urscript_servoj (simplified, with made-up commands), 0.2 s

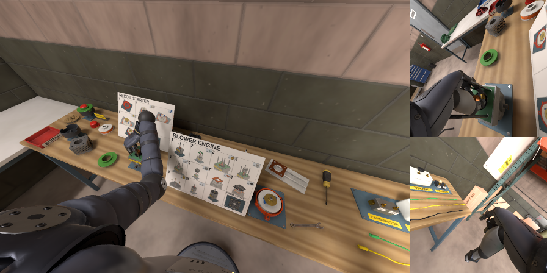R joints -23 20 96 100 45 -67 -22, 69 -769 1056, 17 -29 -94, 47 -81 34, 62, tips 15 -6 124, 15 99 125, 6 44 74, -10 40 66, -22 40 59. L joints 35 3 31 76 -54 -107 78, 472 503 962, -5 -3 -100, 55 -83 0, 4, tips 15 -33 124, 20 -62 125, 6 -43 74, -10 -40 66, -21 -39 59. Torso joints 843. Base. Camera 127 22 1555, 66 19 -72, 27 -96 0
right: servoj([-0.3971, 0.3508, 1.6762, 1.7456, 0.7881, -1.1707, -0.3873])
right: rq_move(90)
right: set_thumb([0.015, -0.006, 0.124])
right: set_index([0.015, 0.099, 0.125])
right: set_middle([0.006, 0.044, 0.074])
right: set_ring([-0.010, 0.040, 0.066])
right: set_little([-0.022, 0.040, 0.059])
left: servoj([0.6048, 0.0609, 0.5438, 1.3262, -0.9491, -1.8689, 1.3535])
left: rq_move(244)
left: set_thumb([0.015, -0.033, 0.124])
left: set_index([0.020, -0.062, 0.125])
left: set_middle([0.006, -0.043, 0.074])
left: set_ring([-0.010, -0.040, 0.066])
left: set_little([-0.021, -0.039, 0.059])
set_torso([0.843])
set_base([0.000, 0.000, 0.0000])

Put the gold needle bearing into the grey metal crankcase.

right: servoj([-0.3968, 0.3501, 1.6757, 1.7485, 0.7868, -1.1718, -0.3856])
right: rq_move(91)
right: set_thumb([0.014, -0.005, 0.124])
left: servoj([0.6020, 0.0606, 0.5464, 1.3166, -0.9452, -1.8590, 1.3620])
left: rq_move(236)
left: set_thumb([0.015, -0.033, 0.125])
left: set_index([0.021, -0.064, 0.125])
left: set_middle([0.006, -0.044, 0.074])
left: set_little([-0.021, -0.039, 0.060])
set_base([0.000, 0.000, -0.0001])
